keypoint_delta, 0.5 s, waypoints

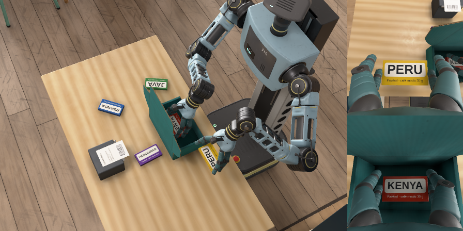R 57 1487 814, -48 84 -26, -46 0 89, 92, tips 19 -57 134, 19 52 135, -19 59 133, -19 -59 133. L 185 1381 622, -49 84 -25, -45 0 89, 112, tips 19 66 131, 19 -66 131, -19 -59 133, -19 59 134. Base. Camera 1567, 3 87 50, 100 -4 0

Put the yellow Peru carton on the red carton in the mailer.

R472458585577491466487503443t500493498i500512496m500504498r500495498 L450522579499498506500505506t500500500m500505501r500495501 B500500500
